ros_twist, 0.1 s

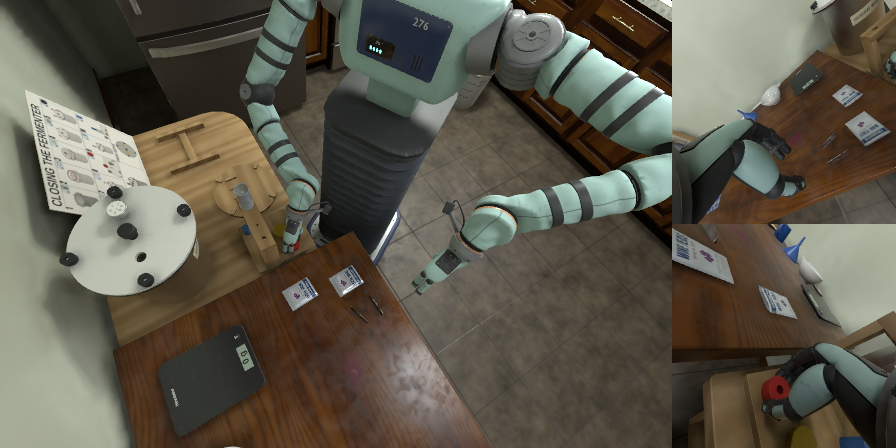R 423 -63 -13, 0 0 -100, 100 10 0, 28, tips 13 17 105, 18 58 106, 4 57 106. L 411 289 222, 0 0 -100, -97 26 0, 32, tips 13 -17 104, 17 -61 105, 3 -62 105. Base. Camera 696 170 868, -41 -16 -90, -50 87 7

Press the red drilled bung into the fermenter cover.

right_twist: {linear: {x: 0.000, y: 0.000, z: 0.000}, angular: {x: 0.00, y: 0.00, z: 0.00}}
right_gripper: {position: 0.013}
right_thumb: {thumb_x: 0.015, thumb_y: 0.060, thumb_z: -0.008}
right_index: {index_x: 0.000, index_y: -0.039, index_z: -0.009}
right_middle: {middle_x: 0.000, middle_y: -0.010, middle_z: -0.007}
left_twist: {linear: {x: 0.000, y: 0.000, z: 0.000}, angular: {x: 0.00, y: 0.00, z: 0.00}}
left_gripper: {position: 0.033}
left_thumb: {thumb_x: 0.000, thumb_y: 0.000, thumb_z: 0.000}
left_index: {index_x: 0.000, index_y: 0.000, index_z: 0.000}
left_middle: {middle_x: 0.000, middle_y: 0.000, middle_z: 0.000}
cmd_vel: {linear: {x: 0.000, y: 0.000}, angular: {z: 0.00}}
